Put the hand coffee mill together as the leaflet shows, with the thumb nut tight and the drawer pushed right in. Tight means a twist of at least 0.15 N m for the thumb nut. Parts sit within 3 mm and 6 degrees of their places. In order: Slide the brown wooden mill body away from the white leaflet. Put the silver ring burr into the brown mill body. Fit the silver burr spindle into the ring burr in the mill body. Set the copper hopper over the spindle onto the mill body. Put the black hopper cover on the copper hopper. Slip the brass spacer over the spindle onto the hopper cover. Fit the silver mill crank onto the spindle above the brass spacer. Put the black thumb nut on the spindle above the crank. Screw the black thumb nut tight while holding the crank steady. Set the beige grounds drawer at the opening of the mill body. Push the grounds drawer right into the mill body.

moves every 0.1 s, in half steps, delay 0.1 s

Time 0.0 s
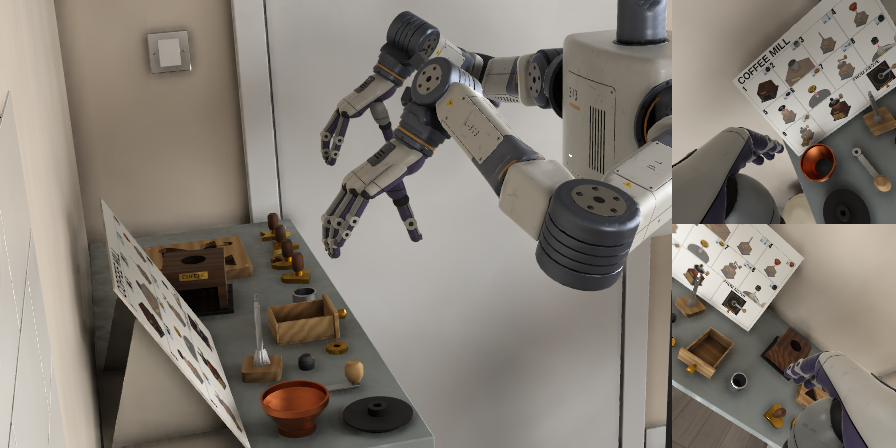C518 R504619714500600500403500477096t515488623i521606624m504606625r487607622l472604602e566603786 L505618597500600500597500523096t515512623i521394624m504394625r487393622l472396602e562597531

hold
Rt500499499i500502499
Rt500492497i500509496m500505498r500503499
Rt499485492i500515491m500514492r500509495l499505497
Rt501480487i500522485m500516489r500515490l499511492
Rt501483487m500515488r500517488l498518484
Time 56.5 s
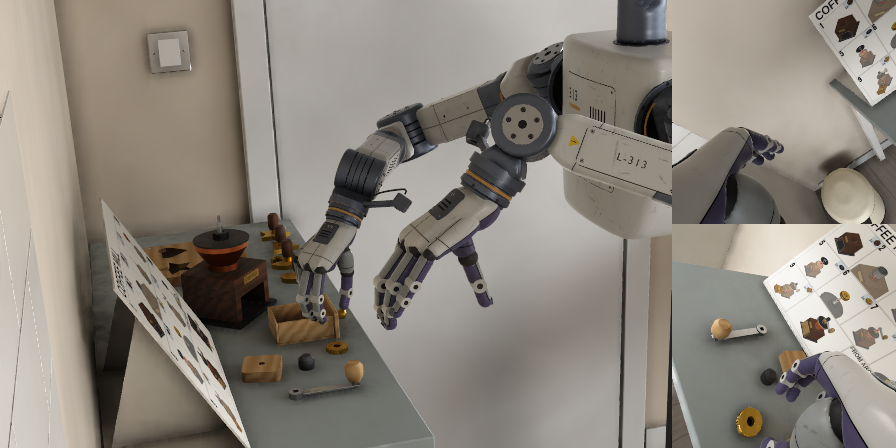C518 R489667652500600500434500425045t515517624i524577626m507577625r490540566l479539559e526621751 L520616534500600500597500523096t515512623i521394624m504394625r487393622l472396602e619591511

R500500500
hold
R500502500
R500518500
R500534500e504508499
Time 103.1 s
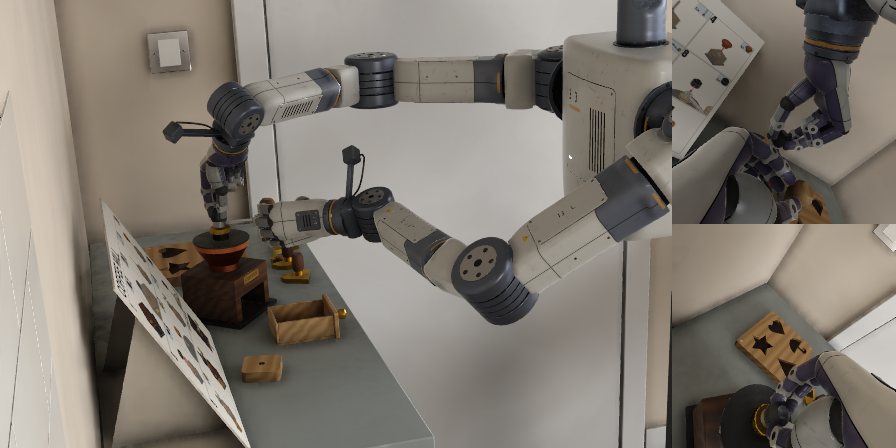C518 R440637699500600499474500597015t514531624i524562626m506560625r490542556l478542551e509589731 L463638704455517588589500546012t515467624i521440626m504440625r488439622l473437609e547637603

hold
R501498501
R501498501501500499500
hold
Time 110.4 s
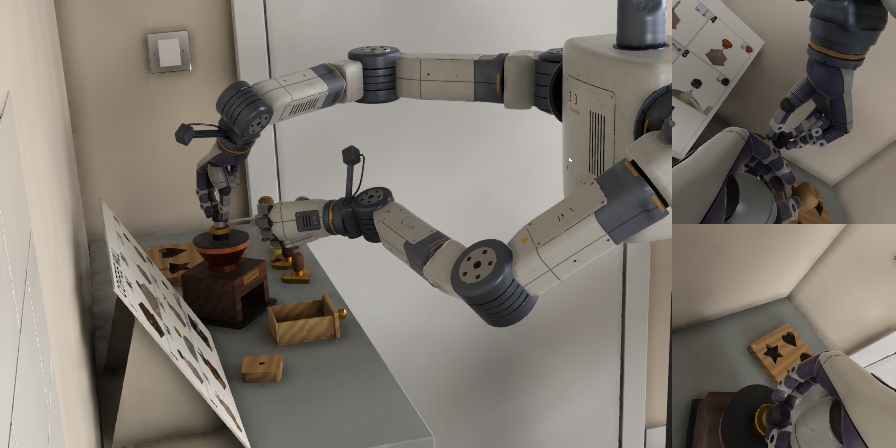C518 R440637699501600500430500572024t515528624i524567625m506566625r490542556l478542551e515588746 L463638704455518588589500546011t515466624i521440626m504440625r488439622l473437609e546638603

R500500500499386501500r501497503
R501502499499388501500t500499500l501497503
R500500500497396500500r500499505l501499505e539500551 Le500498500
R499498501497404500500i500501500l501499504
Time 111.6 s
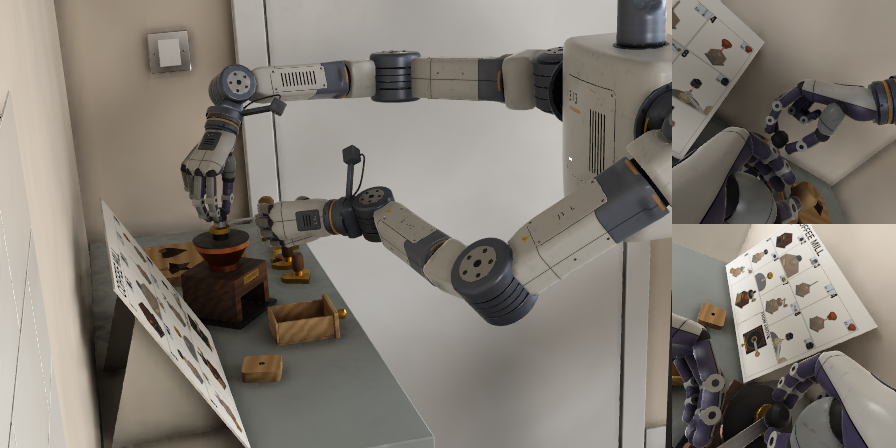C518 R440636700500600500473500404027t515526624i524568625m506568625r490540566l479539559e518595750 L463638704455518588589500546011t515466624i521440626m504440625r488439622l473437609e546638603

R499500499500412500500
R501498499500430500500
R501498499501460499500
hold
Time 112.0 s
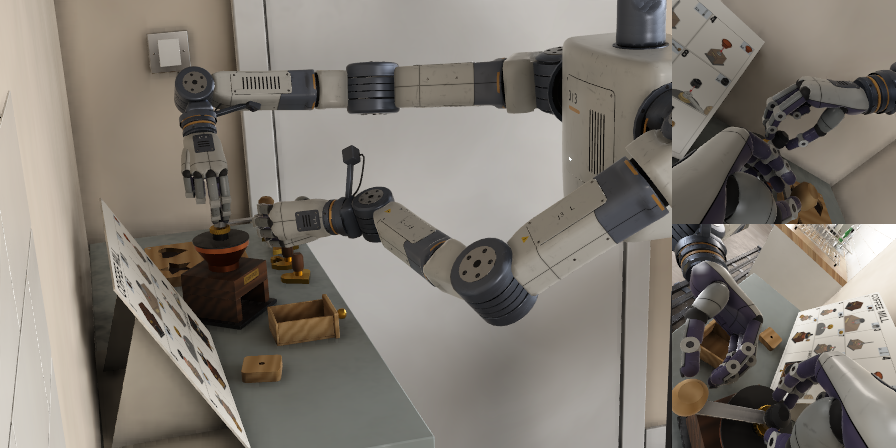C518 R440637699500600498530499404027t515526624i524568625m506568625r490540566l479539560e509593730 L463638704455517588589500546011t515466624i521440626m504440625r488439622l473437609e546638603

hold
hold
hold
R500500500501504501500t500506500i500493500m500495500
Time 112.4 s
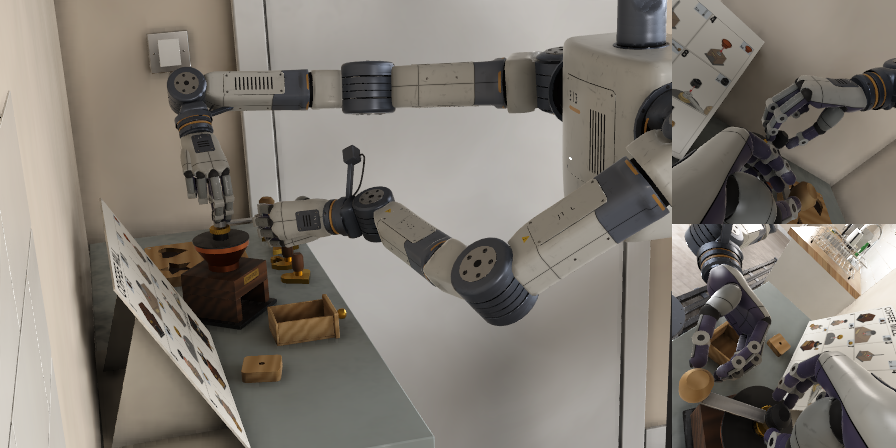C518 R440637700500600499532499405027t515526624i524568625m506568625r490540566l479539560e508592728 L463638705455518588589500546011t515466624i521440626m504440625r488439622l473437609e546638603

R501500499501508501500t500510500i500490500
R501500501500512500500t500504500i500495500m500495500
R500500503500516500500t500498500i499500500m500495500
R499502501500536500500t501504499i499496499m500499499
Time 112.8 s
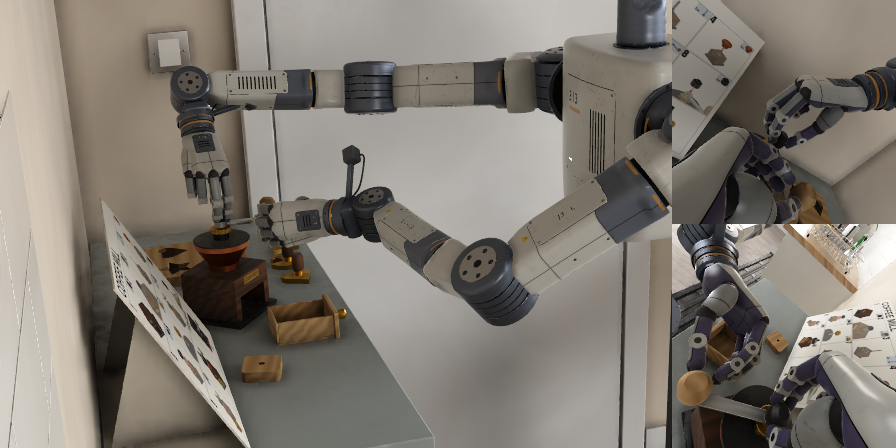C518 R440636700500600500526500403019t514529625i524563626m506563626r490540566l479539560e510593734 L463638704455518588589500546011t515466624i521440626m504440625r488439622l473437609e546638603

R500502500500558500500t502511497i499493498m500497498r500501498l500500498e536510586
R501500501500582500500t502517496i499492498m500497498r500500497
R501500501499596501500t503517495i499492497m500495498r500500497l501500497
R500500500499598501500t503518495i498490497m499494498r500500497
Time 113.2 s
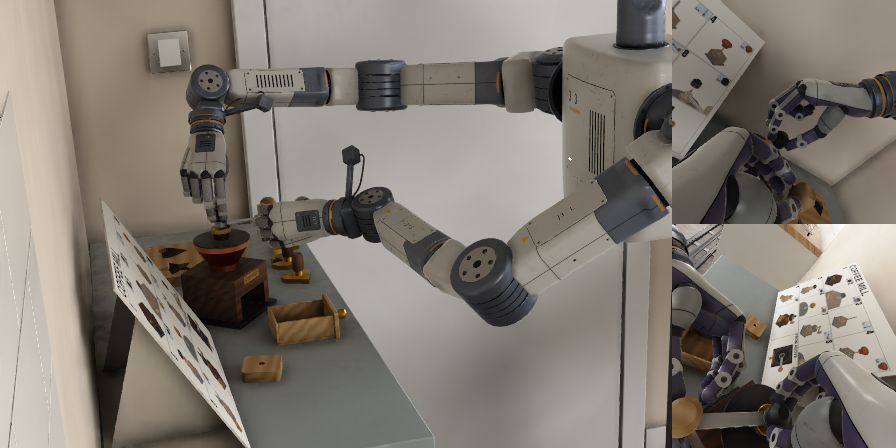C518 R440637700500600501480501402017t513530624i524562626m506562625r490540564l479539558e519595752 L463638704455518588589500546011t515466624i521440626m504440625r488439622l473437609e546638603

R500500497499594501500m499493498r500500497l501500497e545484561
R500498497499592501500r500500497
R500498500499588501500t504517495m500493497r500500497l500500498
R500500500499586501500r500501497l500500498
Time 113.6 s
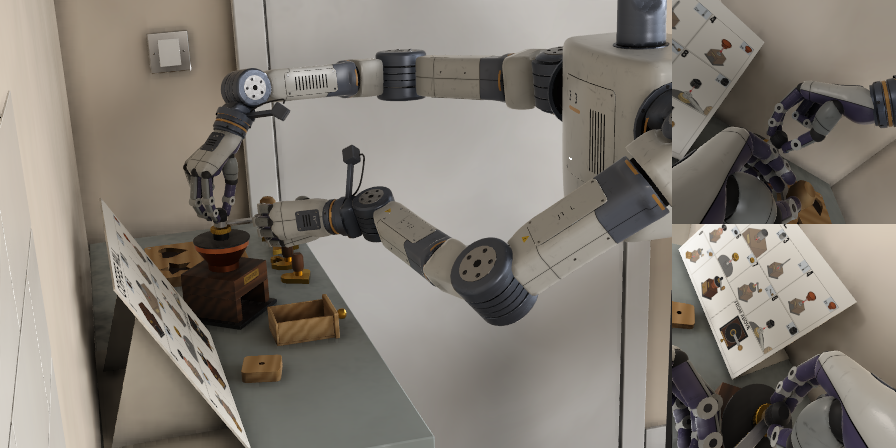C518 R440637700500600501423501436016t513531624i524562626m506562625r490540560l479539555e526592762 L463638704455517588589500546012t515467624i521440626m504440625r488439622l473437609e546638603

R499500499500592500500
R499500499500598500500r500501498l500501498
R499500499500602500500
R499500499500604500500
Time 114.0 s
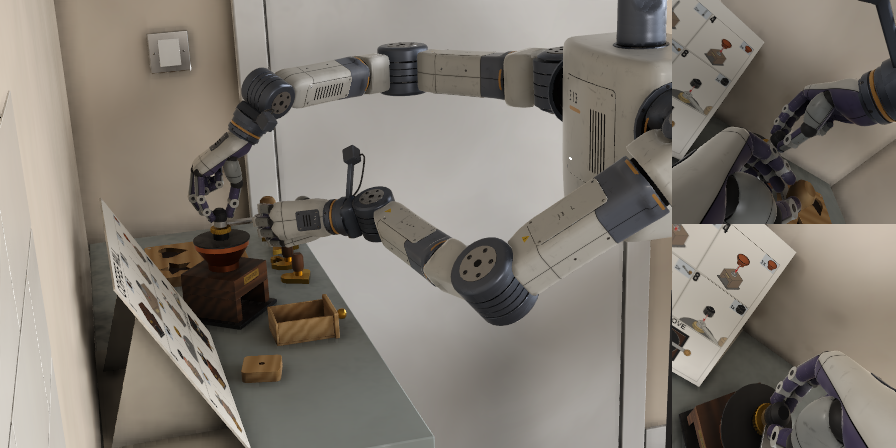C518 R440637700500600500400500497016t514531624i524562626m506562625r490541558l479540552e524590759 L463638704455517588589500546011t515466624i521440626m504440625r488439622l473437609e546638603

R499498499501608499500r499501499l500501499
R499498499501608499500e448492420
R500498497501608499500
R501498499501608499500r500501499l500501499
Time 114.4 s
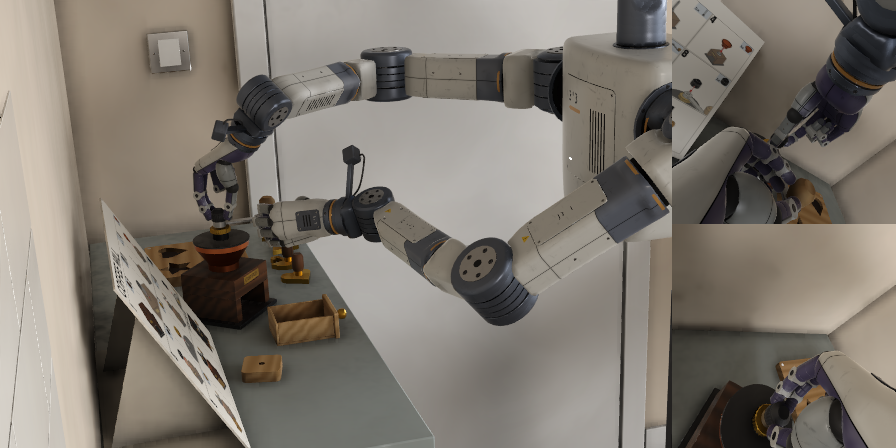C518 R440637700499600499426500567016t514531624i524562626m506562625r490542557l478541551e514590744 L463638704455517588589500546012t515466624i521440626m504440625r488439622l473437609e546638603

R501500499503594497500
R501500499503576497500e472494425
R501498499500546497500
R503498500t504515496i498491497m500495498r500501500
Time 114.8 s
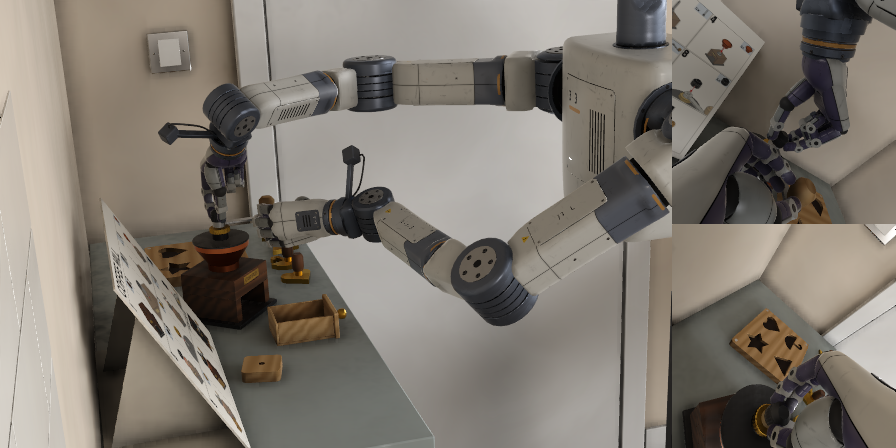C518 R440637700499600500478500598016t514531624i524562626m506562625r490542556l478542551e508590729 L463638704455517588589500546012t515466624i521440626m504440625r488439622l473437609e546638603

R503500500501504499500t504512497i499492498m500496499
hold
Rm500496498
Rt502510497i498493497m500496498
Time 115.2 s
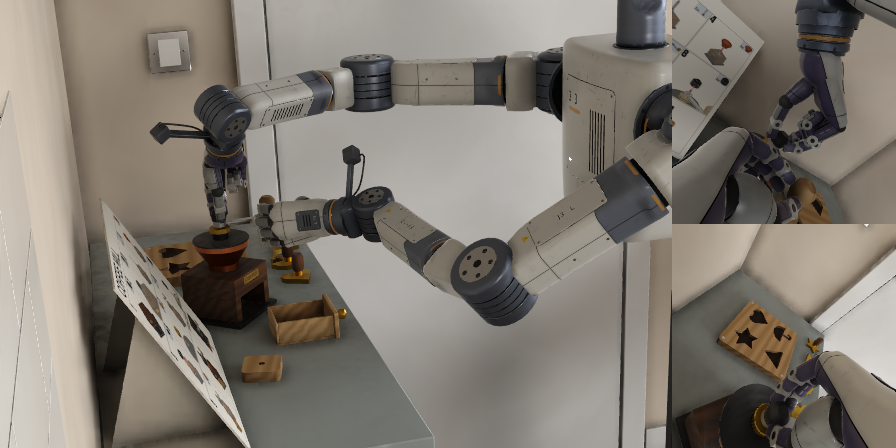C518 R440637700500600500482500598017t514531624i525563626m506562625r490543556l478542551e508590728 L463638704455518588589500546012t515466624i521440626m504440625r488439622l473437609e546638603

R500500500500496500500t501504499i499497499m500499499
R499500501500492500500t500499500i500501500m500501500
R499500501500480500500t500497500i500503500m500503500
R500500500500466500500t500495500i500505500m500505500
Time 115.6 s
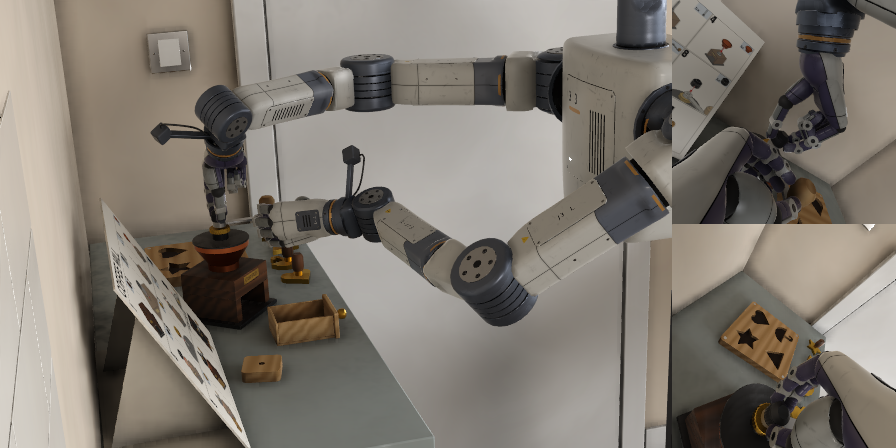C518 R440637700500600500478500597019t514529624i524564626m506563625r490543556l478542551e509590730 L463638704455518588589500546012t515466624i521440626m504440625r488439622l473437609e546638603

R500500500499436499500t500495500i500506500m500505500r500500503l500499501e521492559
R500500500499406499500t501498500i500503500m500503500r500499504l501498505
R501500501499390501500r500498507l500498504
R503498503499386501500r500499504l501499506e552498596
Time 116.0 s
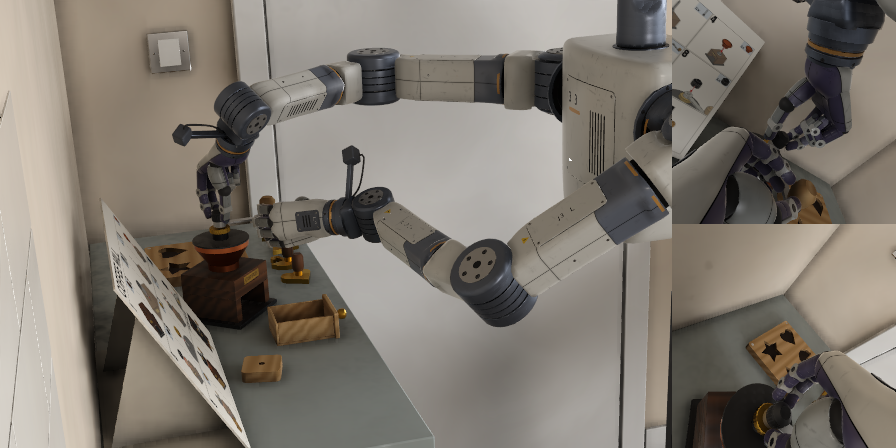C518 R440637699501600500431500573029t515525624i524569626m506568625r490542559l478540554e515589746 L463638704455518588589500546012t515466624i521440626m504440625r488439622l473437609e546638603

R501500501499388501500i499499499r500500503
R500500500499386501500r500500502l501499504
R500500500499394501500r500500502l500500502e540502553 Le500500500
R499498501497404500500l500500501
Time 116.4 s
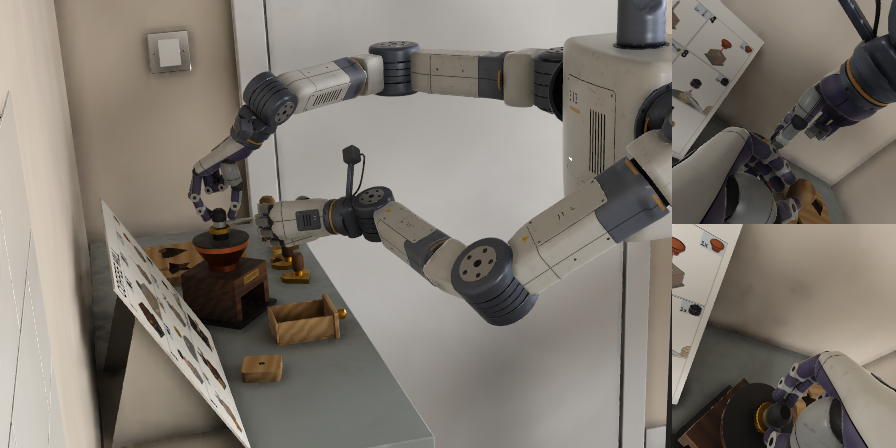C518 R441637699500600501400500501028t515525624i523568625m506568625r490542564l479539559e524589760 L463638704455518588589500546012t515466624i521440626m504440625r488439622l473437609e546638603

R499498501497408500500r500499501
R499500501499412501500r500499501e503506506
R499500501499412501500
R497498500497412500500r500499501
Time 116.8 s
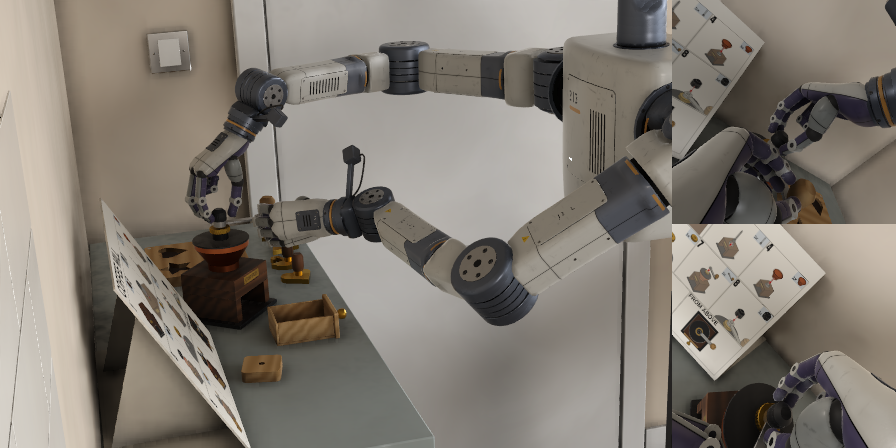C518 R441637700500600501420500440028t515525624i523568625m506568625r490541565l479539559e526590762 L463638704455518588589500546012t515466624i521440626m504440625r488439622l473437609e546638603

R499500499499410499500
R499500499500408500500e459530440
R500502500500402500500
R500504500500400500500
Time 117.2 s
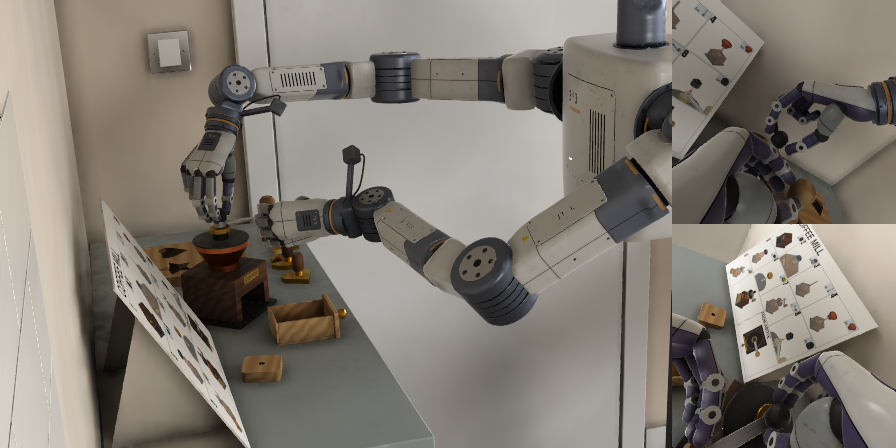C518 R440636700500600500473500404028t515525624i523568625m506568625r490540566l479539559e518596750 L463638704455518588589500546012t515466624i521440626m504440625r488439622l473437609e546638603

R499500499500412500500
R500498497500432500500
R503498500503460500500
R501500501503486500500
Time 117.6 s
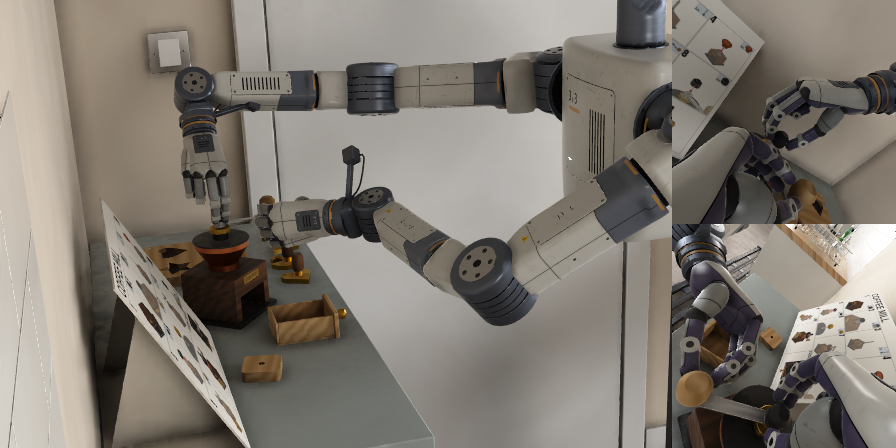C518 R440637699500600499529499404028t515525624i523568625m506568625r490540566l479539559e509593730 L463638704455517588589500546012t515466624i521440626m504440625r488439622l473437609e546638603

hold
hold
R500500500
Rt500501500m500499500
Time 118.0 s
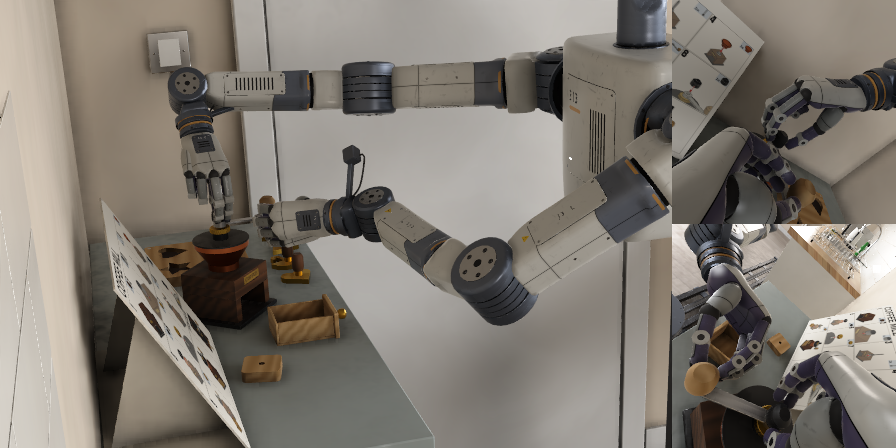C518 R440637700500600500532500405028t515525624i523568625m506568625r490540566l479539559e508593729 L463638705455518588589500546012t515466624i521440626m504440625r488439622l473437609e546638603

R500500500500502500500t500505500i500490500m500495500
R501500501500506500500
R501500501500510500500t500505500i500496500m500495500
R499500501500512500500t500499500i500501500m500495500
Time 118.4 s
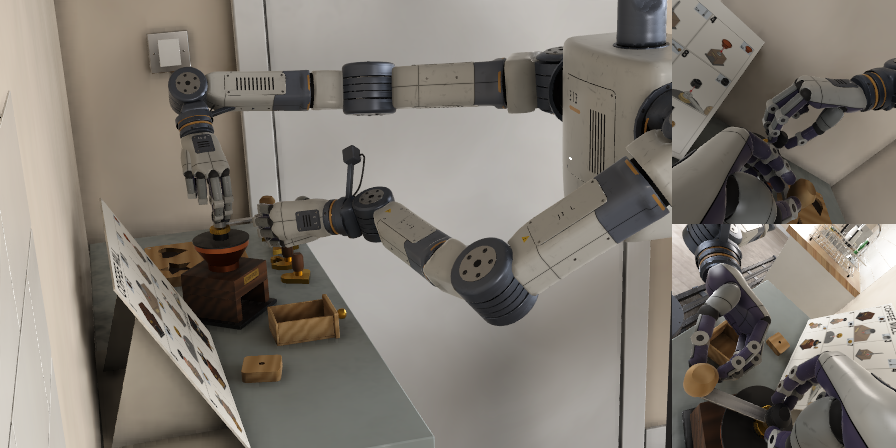C518 R440637699500600500529500404020t515527625i524561626m506564625r490540566l479539559e509593732 L463638704455518588589500546012t515466624i521440626m504440625r488439622l473437609e546638603

R499500501500526500500t500502500i500498500m500499500e518504546
R500500500500548500500t501508498i499494499m500498499r500500499
R501500501500572500500t502516495i499492497m500495497r500500497l500500497
R500500503500594500500t503519494i499491497m499493496l501500497
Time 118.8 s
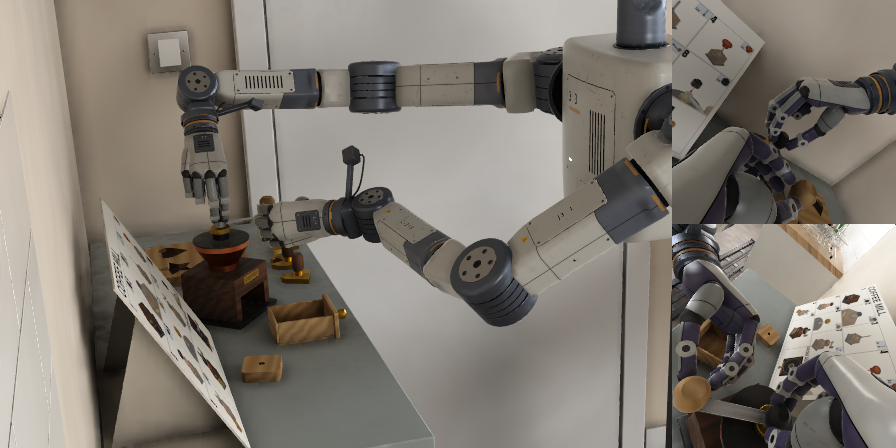C518 R440637699500600501504501400018t514528625i524561626m506563625r490540566l479539559e515595745 L463638704455518588589500546012t515466624i521440626m504440625r488439622l473437609e546638603

R501500501499602501500m499492497r500500497e555496593
R501498499499598501500m499491497r500500497l501501498
R501498499499590501500r500500497l500500498
R499498499499588501500r500500497l500500498
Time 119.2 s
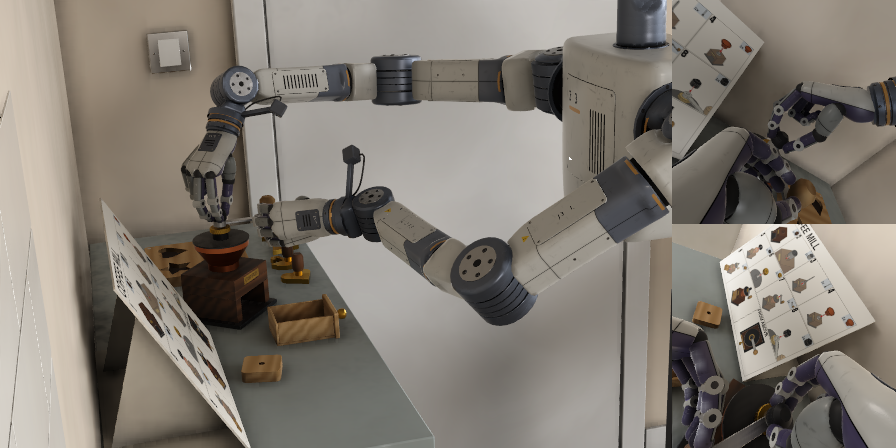C518 R440637700501600501439501421016t514530624i524560625m506562625r490540562l479540556e525594760 L463638704455518588589500546012t515467624i521440626m504440625r488439622l473437609e546638603

R500498500499586501500r500500497l500500498
R500500500500590500500
R500500500500594500500i498492497r500501498l500501498
R500500497500600500500
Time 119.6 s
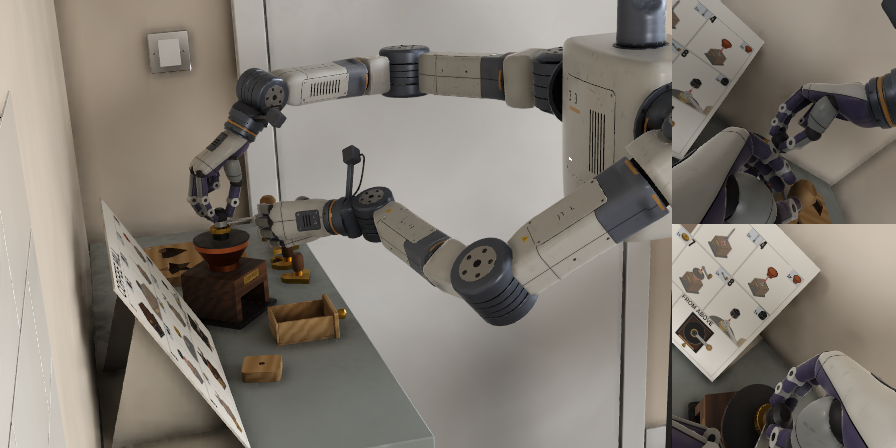C518 R440637700500600500404500472016t514530624i524560625m506562625r490540559l479540553e526591761 L463638704455518588589500546012t515467624i521440626m504440625r488439622l473437609e546638603

R500498497501604501500
R499498499501608499500r499501499l500501499
R499500499501608499500e448492423
R499500499501608499500
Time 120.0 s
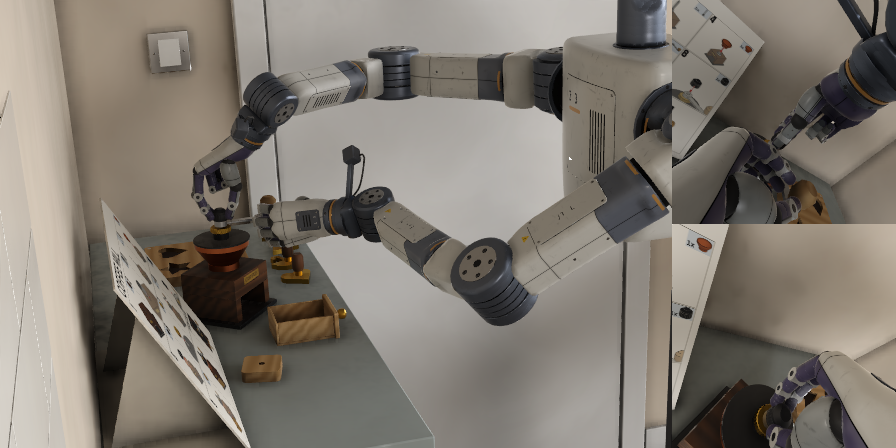C518 R440637700500600499411500545016t514530624i524560625m506562625r490541557l478541552e517591750 L463638705455518588589500546012t515467624i521440626m504440625r488439622l473437609e546638603

R501498499501608499500r500501499
R501498499501600499500
R501500499502584496500e468496418
R503500497502560496500
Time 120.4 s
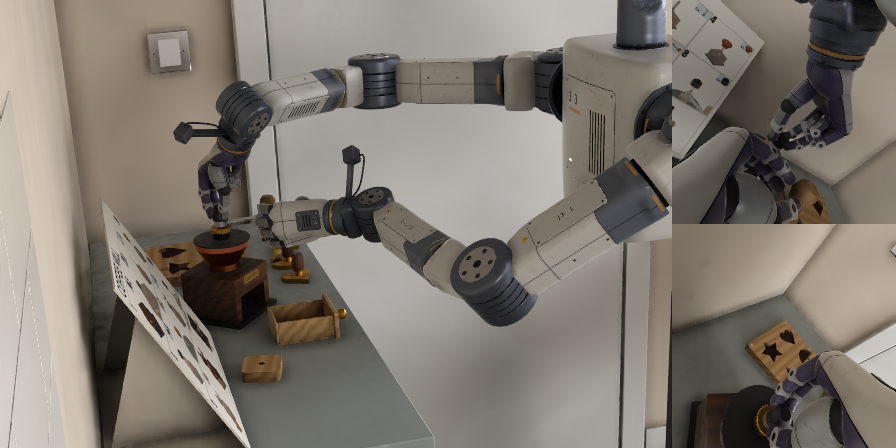C518 R440637700499600499463500593016t514530624i524560625m506562625r490542556l478542551e509591732 L463638704455517588589500546012t515467624i521440626m504440625r488439622l473437609e546638603

R503498497501530499500t503514496i499493498m500492496r500501499
Rt503511497i499494498m500493497
R501498501
Rm500494497
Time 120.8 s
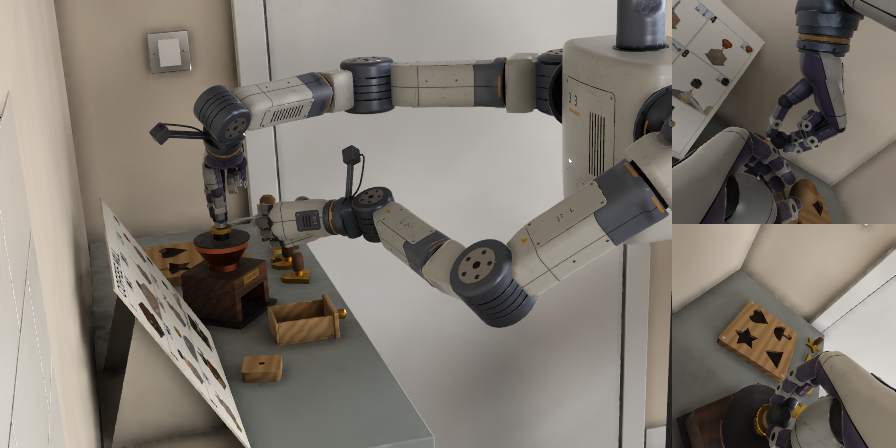C518 R440637699500600500482500598016t515530624i524560625m506562625r490543556l478542551e508591728 L463638704455518588589500546012t515467624i521440626m504440625r488439622l473437609e546638603

hold
hold
hold
Lt500501500
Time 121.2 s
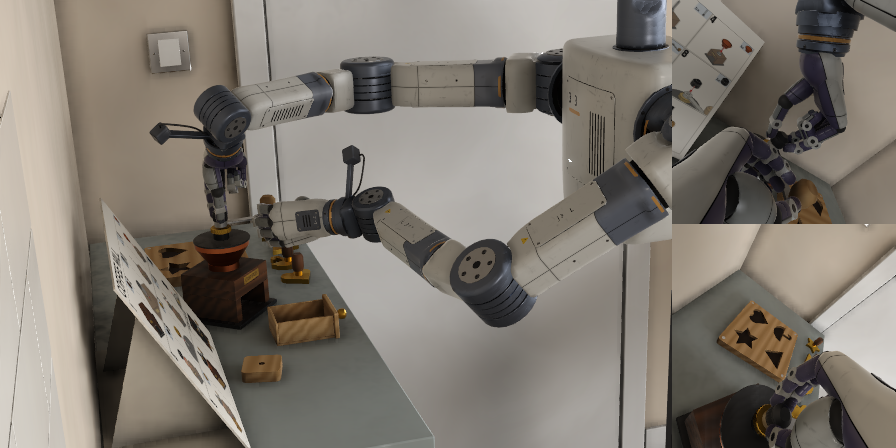C518 R440637700500600500482500598016t515530624i524560625m507562625r490543556l478542551e508591729 L463638704455518588589500546012t515467624i521440626m504440625r488439622l473437609e546638603

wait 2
R500498500500496500500t501506499i499497499m500497499 Lt500499500
R500498500500490500500t501500500i500500501m500499500 Lt500499500
R500498500500478500500t500498500i500502500m500502500
R500498500500464500500t500496500i500504500m500504500e510490534
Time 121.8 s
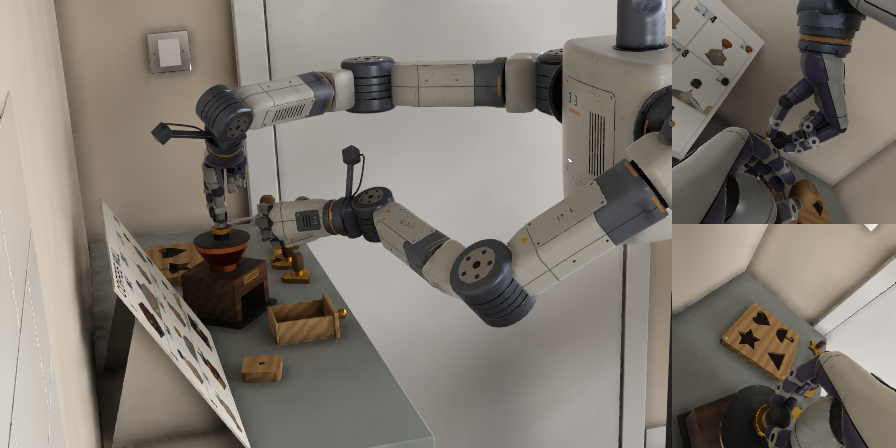C518 R440637699500600500474500597019t515528624i524561626m507563625r490543556l478542551e509591731 L463638704455518588589500546012t515467624i521440626m504440625r488439622l473437609e546638603

R500500500500434500500
R500500500499404499500m500503500
R503502503499390499500t500501500i500503500r500499502l500499501e545500597
R501500501499388501500t500501500i500503500r500497503l500499504
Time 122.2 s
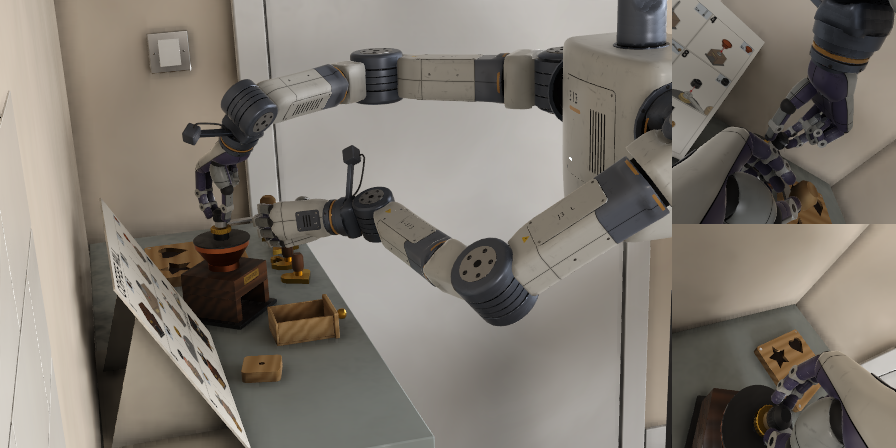C518 R440636699501600500424500565026t515525624i524565626m507567625r490542556l478541551e515589746 L463638704455518588589500546012t515467624i521440626m504440625r488439622l473437609e546638603

R501500501499386501500r500498506l500499503
R500502500500388500500r500499504l501499505e547502569
R500500500499396501500r500500503l500500503
R500500500497404500500r500500502l500500503e528498537
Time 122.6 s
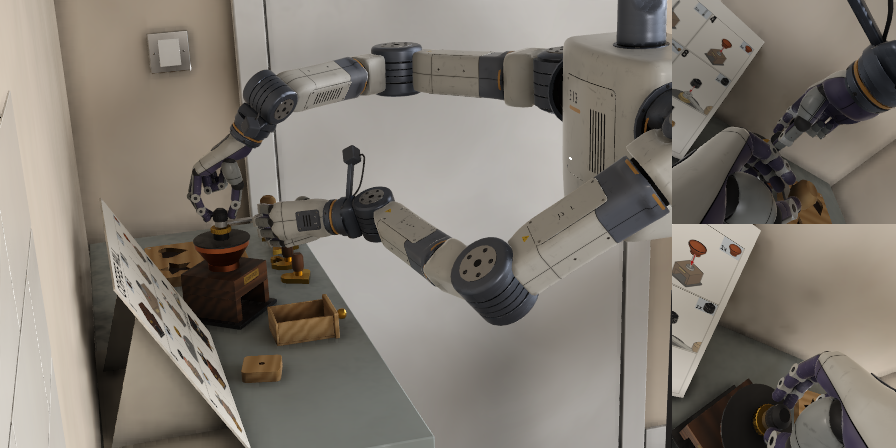C518 R440637699500600501400500491026t515526624i524568626m507567625r490540562l478540557e524590760 L463638704455518588589500546012t515467624i521440626m504440625r488439622l473437609e546638603

R499500501497408500500r500500502
R499498501499412501500r500500502
R499502501499412501500r500500502l501500501
R500502500497412500500r500500502
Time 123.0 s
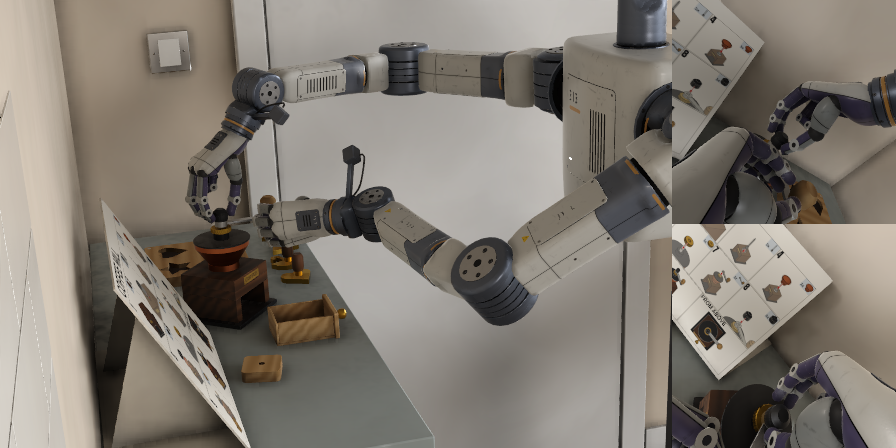C518 R441636700500600501426500433026t515526624i524568626m507567625r490540564l478540558e526592761 L463638704455518588589500546012t515467624i521440626m504440625r488439622l473437609e546638603

R499500499499410499500r500500502
R499500499500406500500l500499501
R499502499500402500500
R500502500500402500500
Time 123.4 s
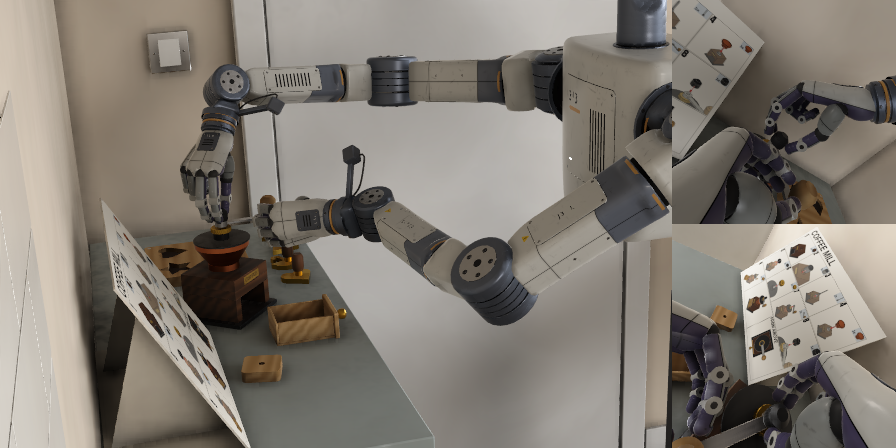C518 R440637700500600500484500401026t515526624i524568626m507567625r490540566l479539559e517595749 L463638705455518588589500546012t515467624i521440626m504440625r488439622l473437609e546638603

R500500500500414500500
R500498500500434500500
R501498499503464500500
R501500501503488500500
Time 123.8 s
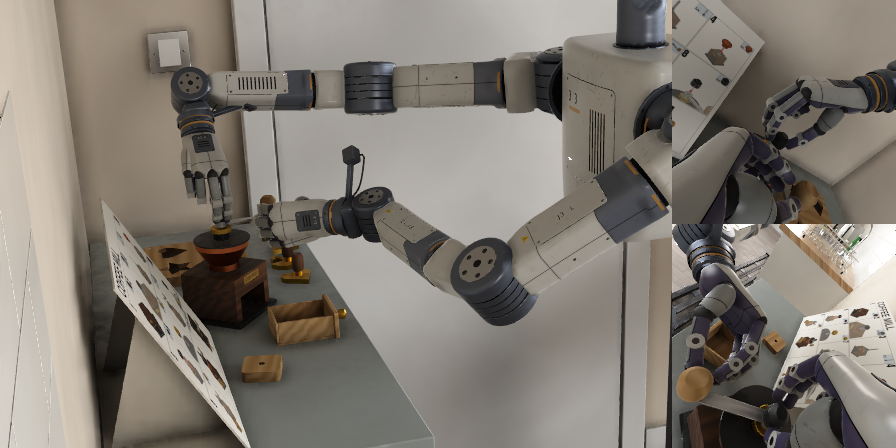C518 R440636699500600499531499405026t515526624i524568626m507567625r490540566l478539560e509592730 L463638704455517588589500546012t515467624i521440626m504440625r488439622l473437609e546638603

hold
hold
R500500500503504500500t500505500i500494500m500495500
R500500497501508499500
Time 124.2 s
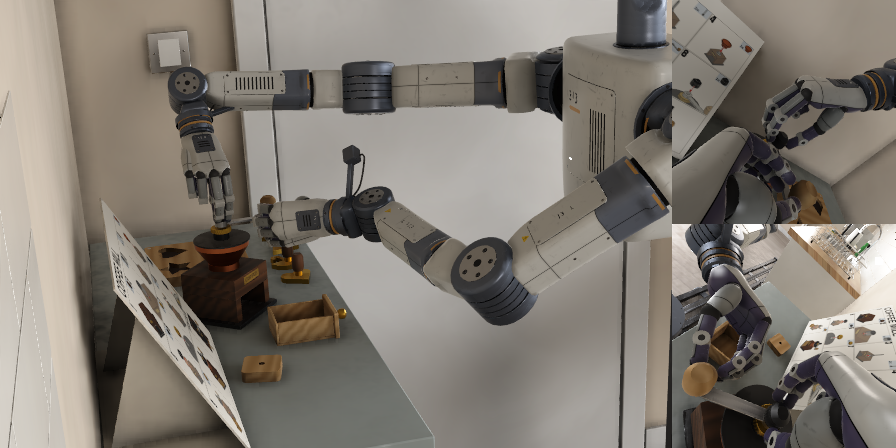C518 R440637699500600500531500405025t515527624i524566626m507566625r490540566l478539560e509592730 L463638704455518588589500546012t515467624i521440626m504440625r488439622l473437609e546638603

R500500500500512500500t500505500i500494500m500495500
R499500501500516500500t501500500i500498500m500495500
R500500503500536500500t501505499i499497499m500498499
R500500500500558500500t502512497i499494498m499496498r500500498l500500498
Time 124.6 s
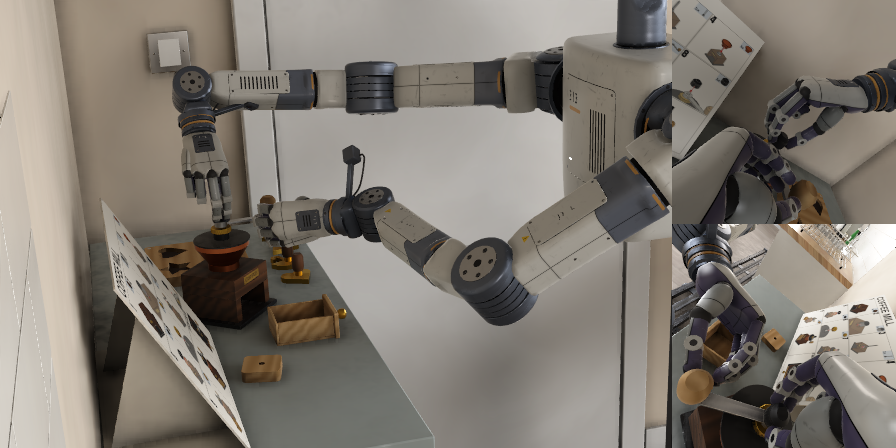C518 R440637699500600500516500401019t515528625i524562626m507562626r490540566l478539560e511594737 L463638704455517588589500546012t515467624i521440626m504440625r488439622l473437609e546638603

R500500503500582500500t502519494i498492497m499494496r500500497l501500497e552508604
R501500501499598501500t503519494m499493497
R503498500499600501500i498491497m500492497r500500497l501501497
R501498499499596501500i498490497r500500497
